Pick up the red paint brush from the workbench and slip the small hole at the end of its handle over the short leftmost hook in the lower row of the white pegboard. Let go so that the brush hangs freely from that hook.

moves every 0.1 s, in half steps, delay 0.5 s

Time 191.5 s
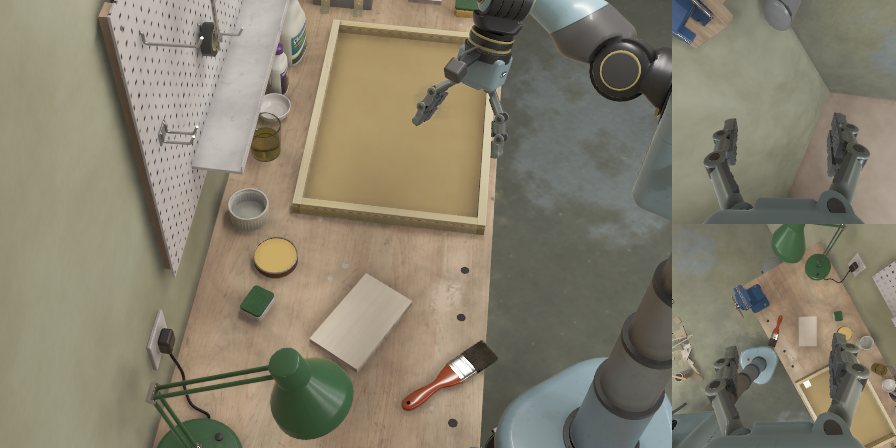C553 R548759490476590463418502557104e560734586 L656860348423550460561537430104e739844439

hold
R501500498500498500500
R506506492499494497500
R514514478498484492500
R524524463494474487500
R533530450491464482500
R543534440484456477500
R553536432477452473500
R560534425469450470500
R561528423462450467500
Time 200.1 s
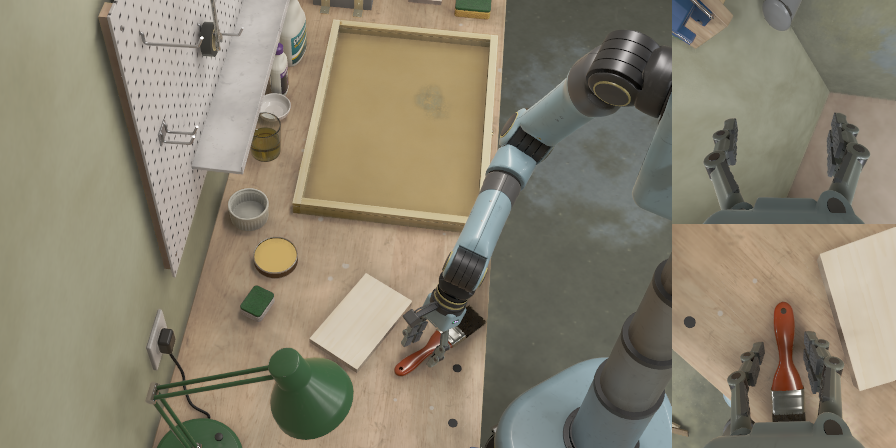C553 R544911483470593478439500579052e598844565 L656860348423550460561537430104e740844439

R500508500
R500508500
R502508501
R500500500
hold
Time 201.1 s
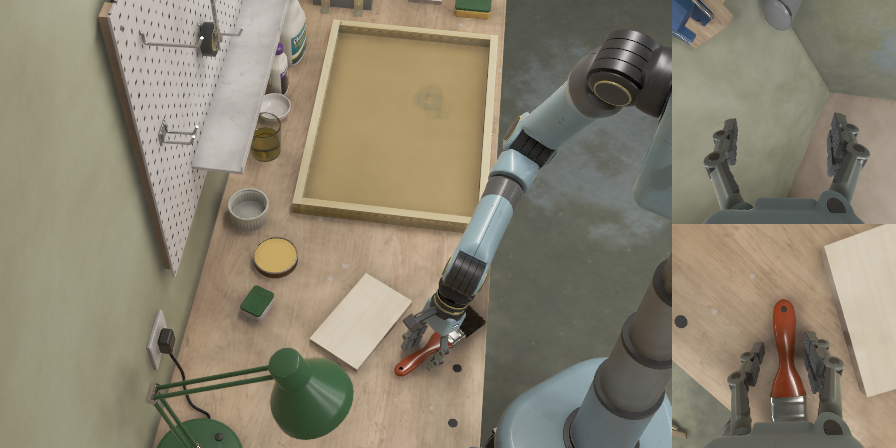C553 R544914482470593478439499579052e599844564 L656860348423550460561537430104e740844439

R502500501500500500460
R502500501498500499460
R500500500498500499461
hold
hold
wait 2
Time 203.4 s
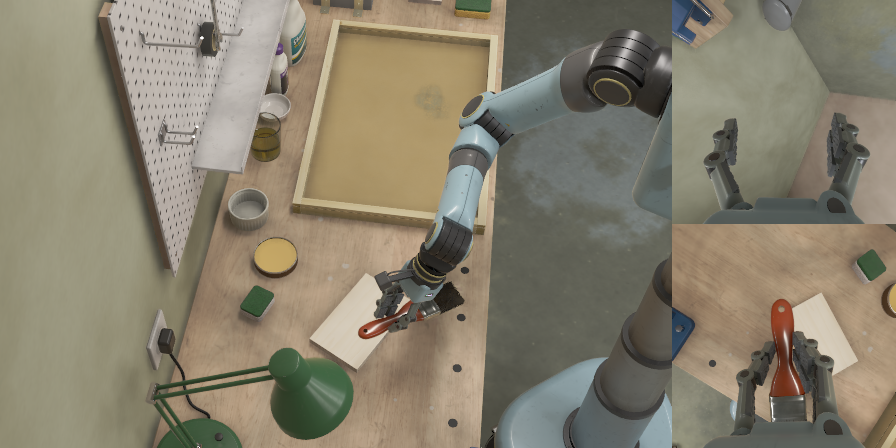C553 R525877483457589486457493590024e575832566 L656860348423550460561537430104e740844439

R443410510501516510500
R445410511499516512500
R445410514498516511500
R446410517498516511500
R447408518498516511500
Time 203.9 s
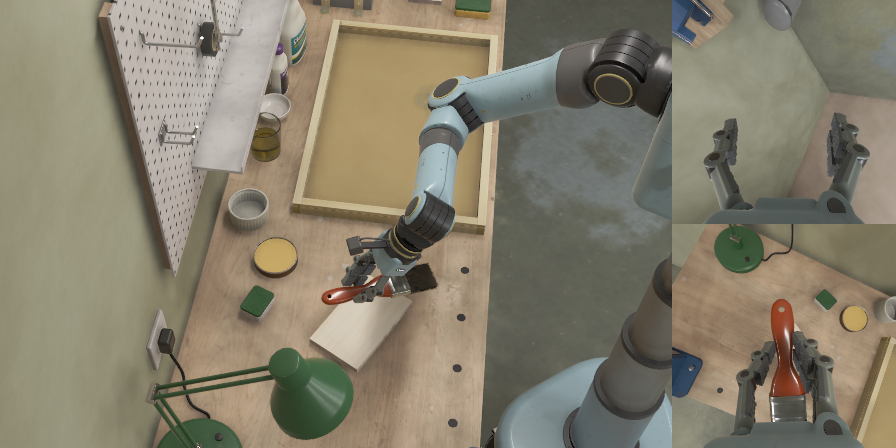C553 R509853484447585494472489596024e559819564 L656860348423550460561537430104e740844439

R448408521498516511500
R450408522496514509500
R452408526495514511500
R452408528495514511500
R454408529495514511500
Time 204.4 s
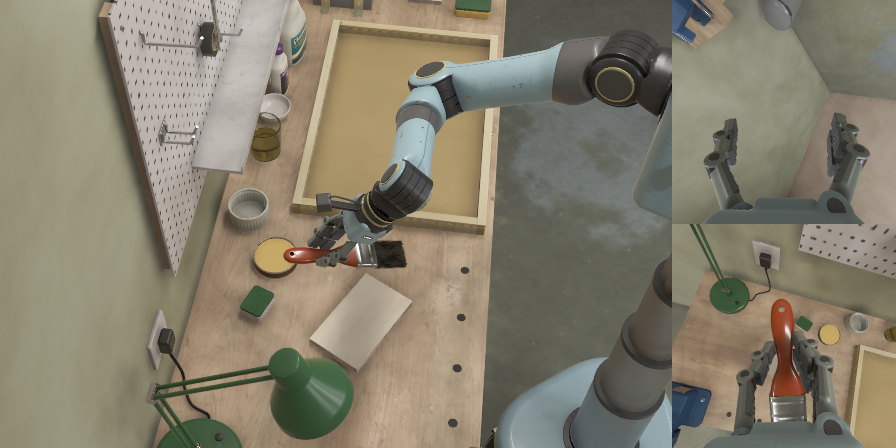C553 R492825488439579503490489599024e547803560 L656860348423550460561537430104e740844439

R456410531493514510500
R458416530493512510500
R467428528493510510500
R474444524494508508500
R483462518498506506500
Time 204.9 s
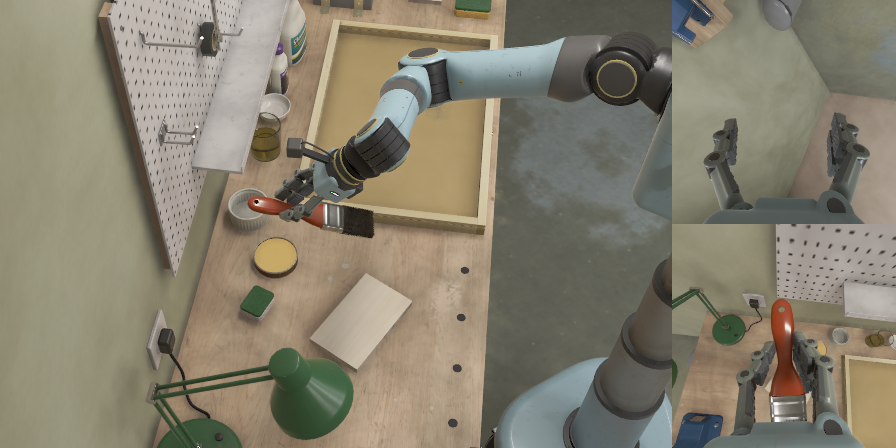C553 R479800495433574508505493600024e542793557 L656860348423550460561537430104e740844439

R491476511499504504500
hold
hold
hold
R497498501
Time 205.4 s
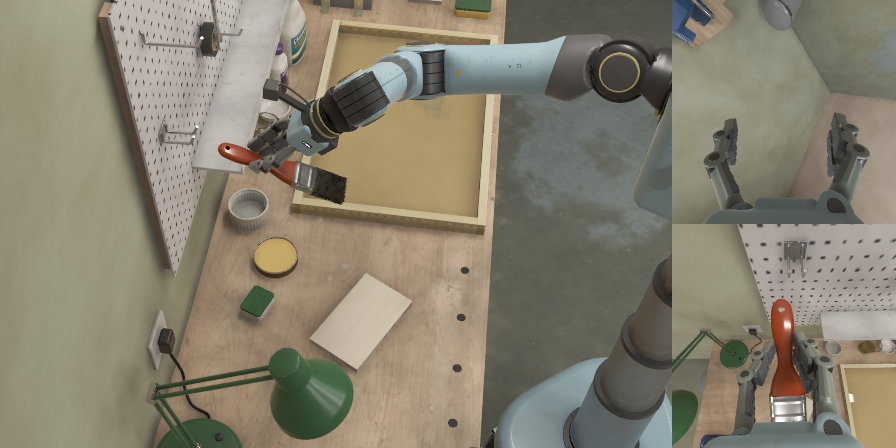C553 R469781503429569511515500599024e540788554 L656860348423550460561537430104e740844439

R493496503
R488494504
R482492505499500497500
R474492507
R468496508500502500500
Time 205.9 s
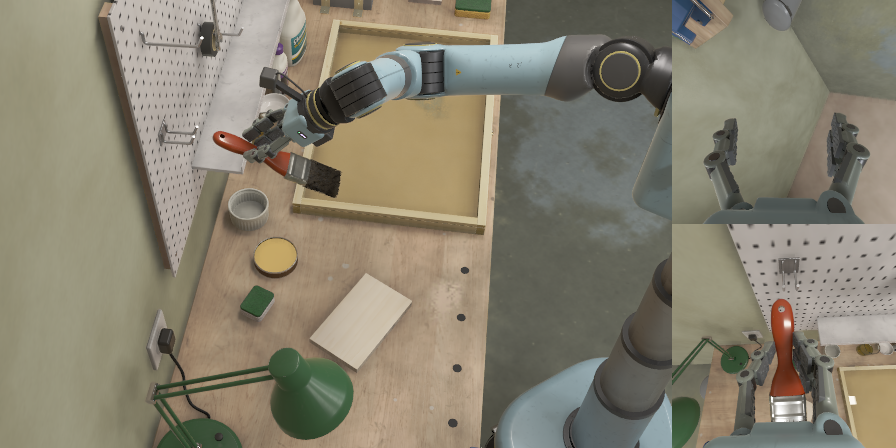C553 R468779504428568512516500599024e540787554 L656860348423550460561537430104e740844439

R471500507
R478502507
R487500506500500500500
R491498503
hold
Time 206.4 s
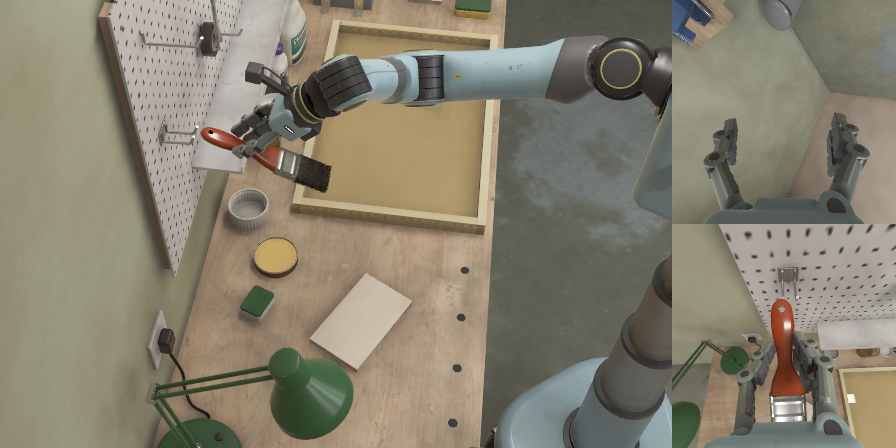C553 R463778505429570512516500599024e539788550 L656860348423550460561537430104e740844439

hold
hold
hold
hold
hold
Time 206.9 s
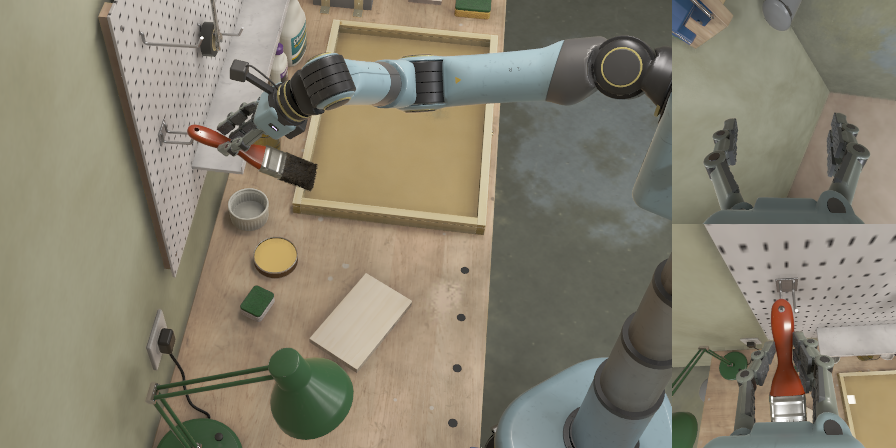C553 R458778506429569512517500599024e539789547 L656860348423550460561537430104e740844439

R502498501
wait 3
R503500499
R504502498502502501500
R503504499
R500506500
R496508502
R493512503
R494512501
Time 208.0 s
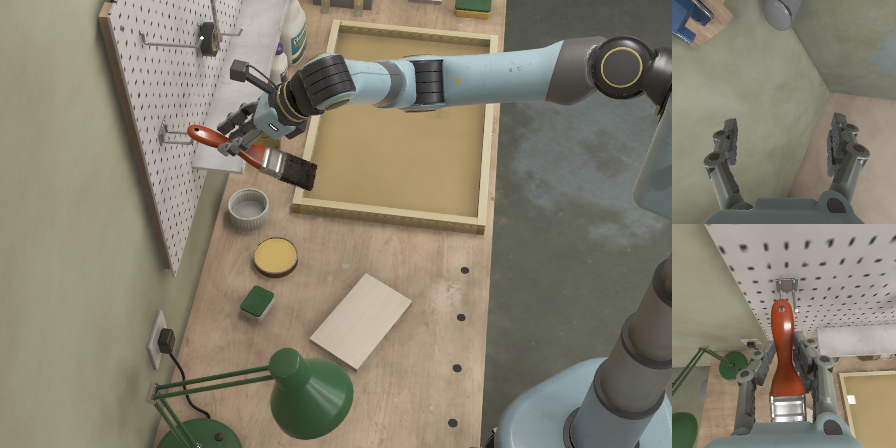C553 R458778506429569512517500599024e539789547 L656860348423550460561537430104e739844439

R496512499
R496512502501500506500
R496512502501502510500
R494514501501502517500
R494516501501504524500
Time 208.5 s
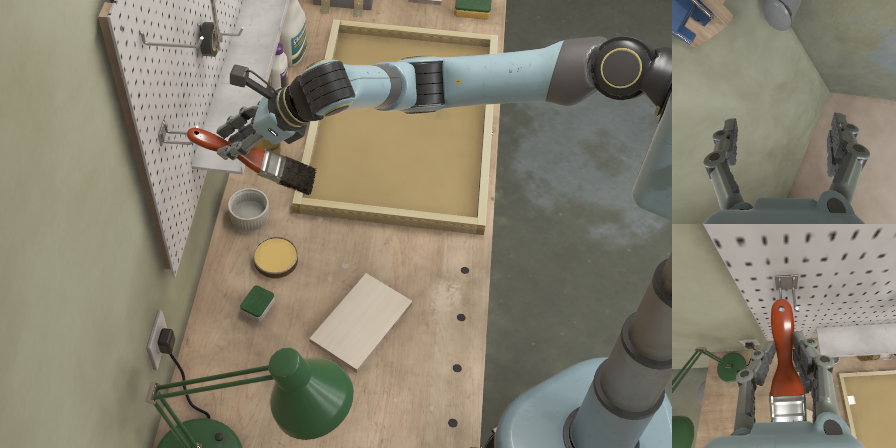C553 R457781507429569513518499598024e539790548 L656860348423550460561537430104e740844439

R493516500500504529500
R493514500502504530500
R493512500502504530500
R490514501501504532500
R487512501501502532500
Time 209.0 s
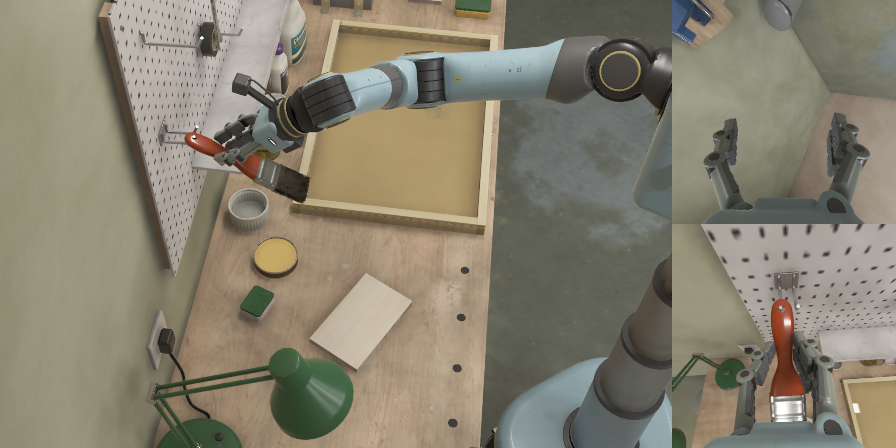C553 R456785507424563515519500598024e540790553 L656860348423550460561537430104e740844439

R486512503502502533500
R486510503504502534500
R483512503503500531500
R477514506504498529500
R468518508506498528500
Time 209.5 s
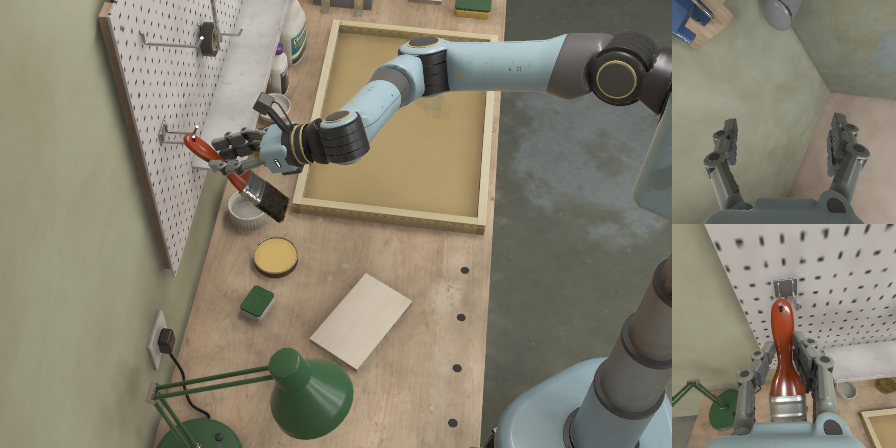C553 R453789506408535519522505597024e544793562 L656860348423550460561537430104e740844439

R463520509506500528500
R455522511506500528500
R448524513508500527500
R441524516509500523500
R435524519508500517500
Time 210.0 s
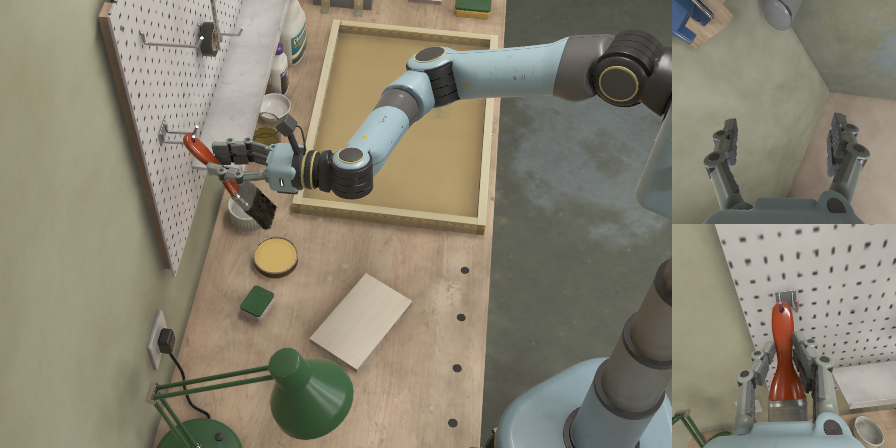C553 R452790506402503520520507598024e548803562 L657860348423550460560537430104e740844439

R433520525507500512500
R428516529505502503500
R426514532502502497500
R427512533502502494500
R433512532500504493500
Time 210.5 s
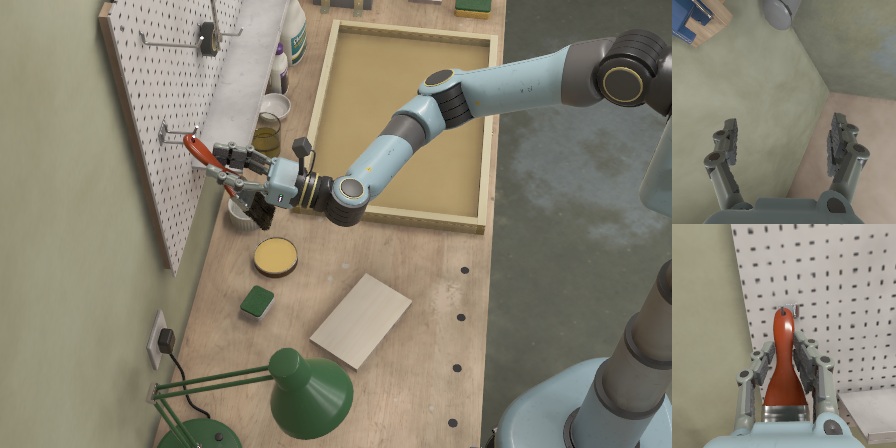C553 R451791506406472519518505598025e553813558 L658860348423550460560538430104e739844439

hold
R474500521
R507492507
R515490503
R511490502 L507498500
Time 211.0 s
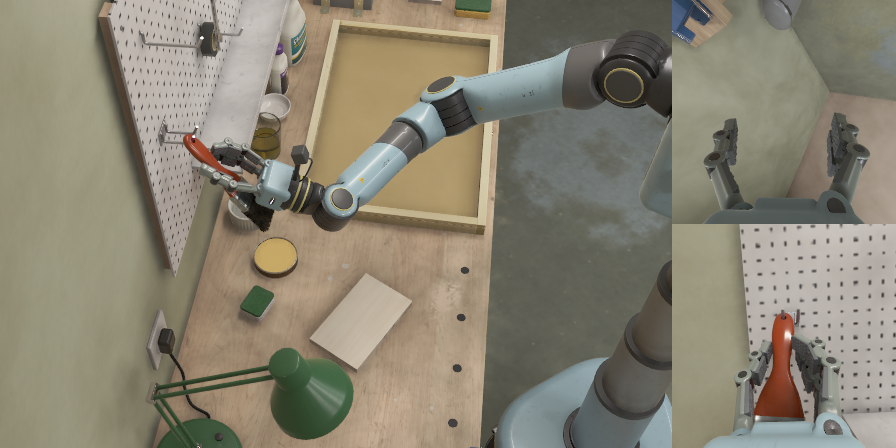C553 R446791508408463515516500599032e552813557 L658860347423550460560538430104e739844439

hold
hold
R497492505
R496496507
R494498506
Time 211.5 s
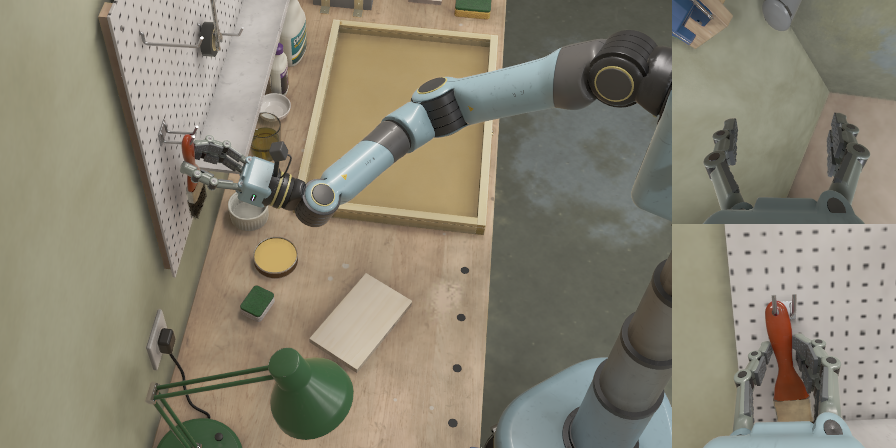C553 R441793511407466517518500598032e551813557 L656860348423550460561537430104e740844439

R492498504
R491498506
R488498507
R490498508
R493498507
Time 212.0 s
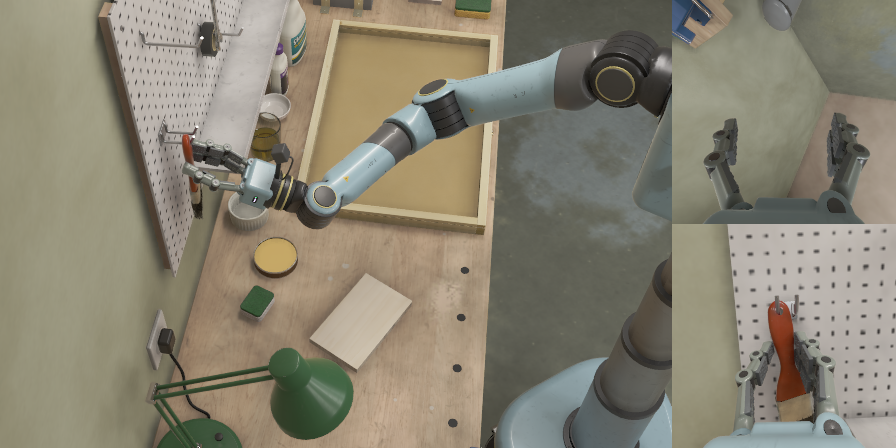C553 R441793510408465517518500598028e552813555 L656860348423550460561537430104e739844439

hold
R497498505
hold
hold
R502500501491502496500
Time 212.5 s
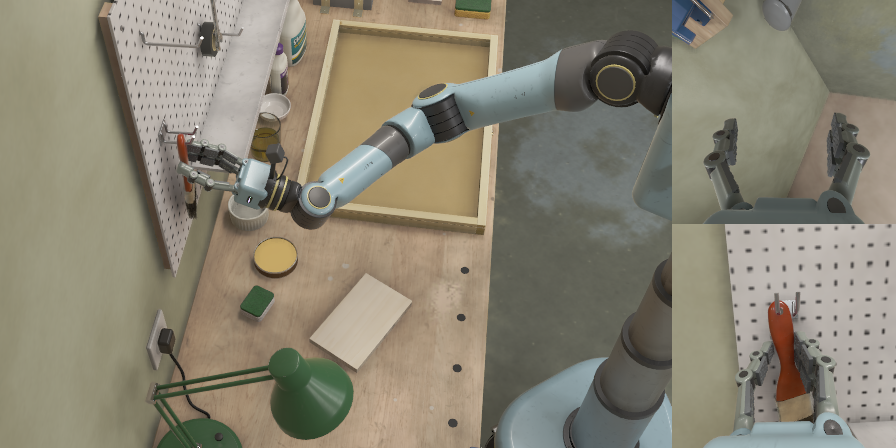C553 R439793510408465517518501598028e551814554 L656860348423550460561537430104e739844439

R502500497484502492500
R504502493483502489500
R504502493485500490522
R503500495490500493500
hold
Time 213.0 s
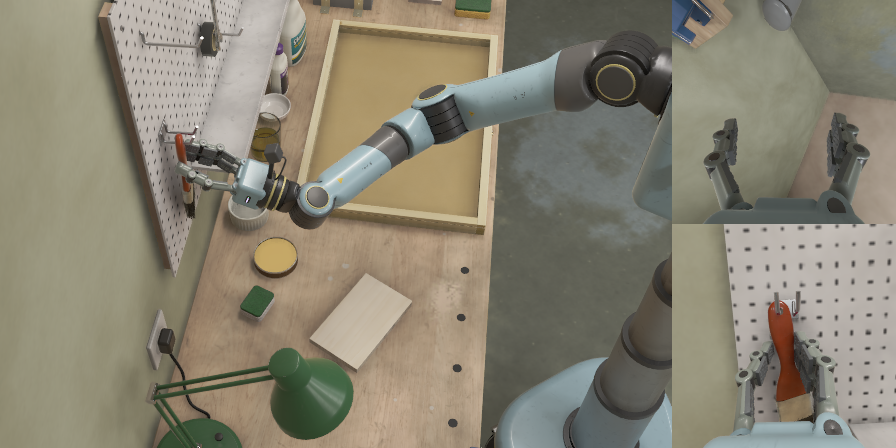C553 R438794510408466518518501598028e551814553 L656860348423550460561537430104e739844439

hold
hold
hold
R502500501500500500540
R507500500500500500540
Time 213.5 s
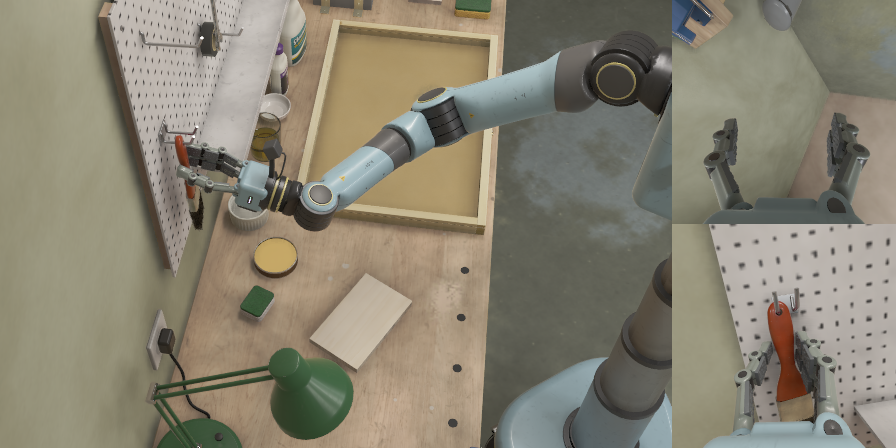C553 R439794509406475522520512597042e551814551 L656860348423550460561537430104e739844439

R516502498500500500540
R529506496500500500540
R544510491500500500530
R560514489
R572516486
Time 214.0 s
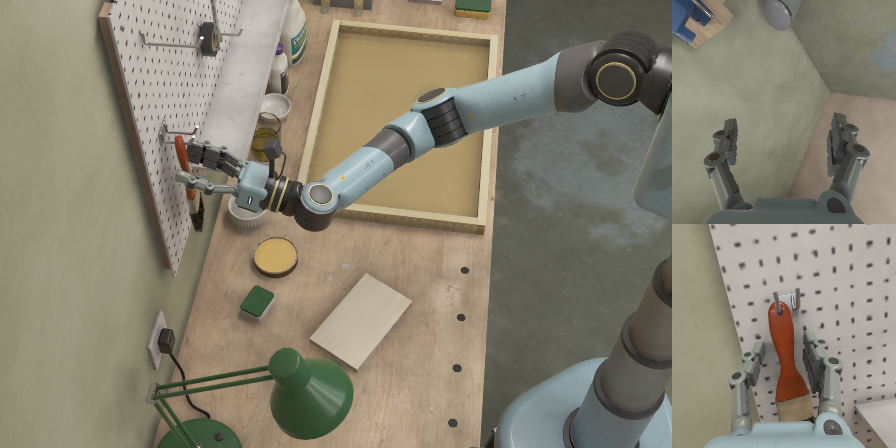C553 R439794508406476522520512597056e551814551 L656860348423550460561537430104e739844439

R578518484
R577518486
R565514488
R552512491
R533508493
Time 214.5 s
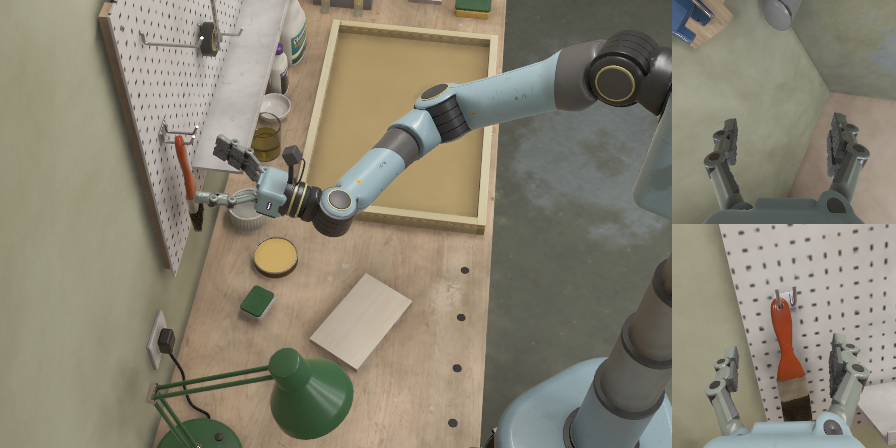C553 R451797506406476522519512597104e554816557 L656860348423550460561537430104e739844439

R519504496
hold
hold
hold
hold
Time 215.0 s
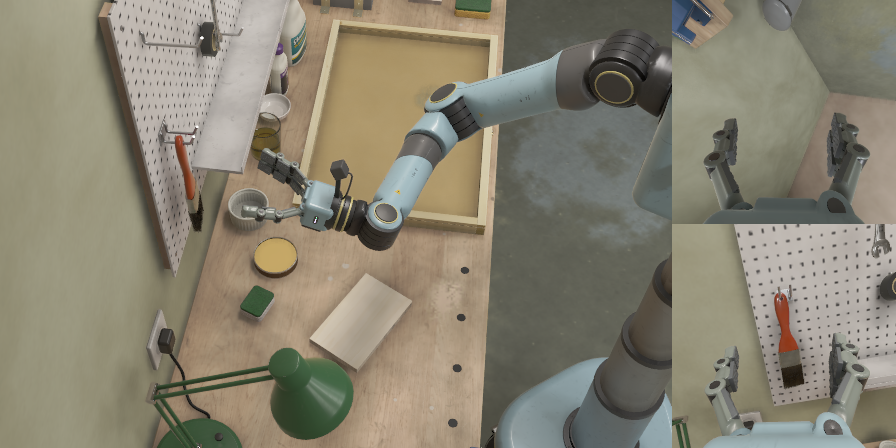C553 R468802502405476522519512597104e559821560 L656860348423550460561537430104e739844439

hold
hold
hold
hold
hold
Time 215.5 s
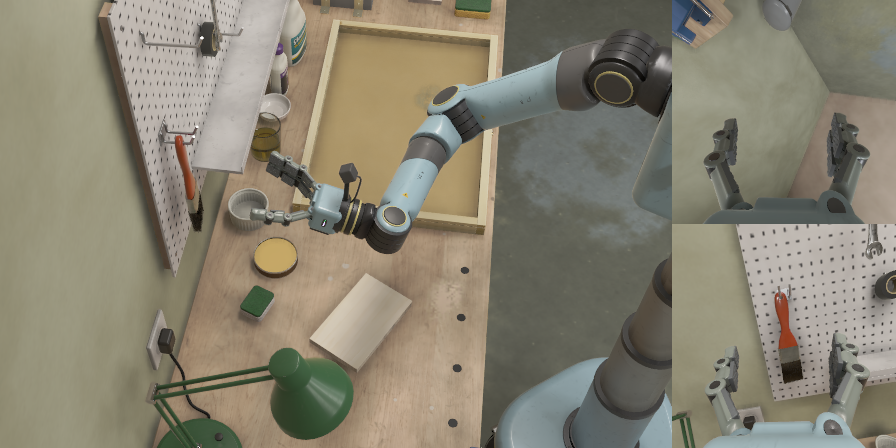C553 R469802502406475522519512597104e560822560 L656860348423550460561537430104e739844439

hold
hold
hold
hold
hold
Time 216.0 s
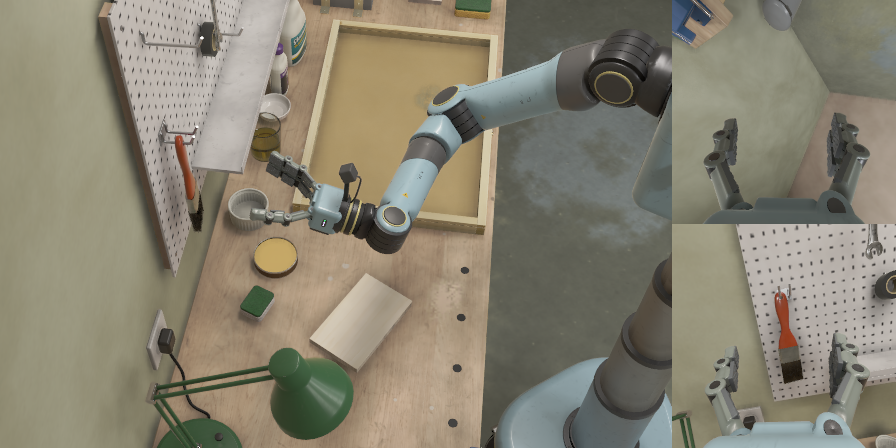C553 R469802502406475522519512597104e560822560 L656860348423550460561537430104e739844439

done
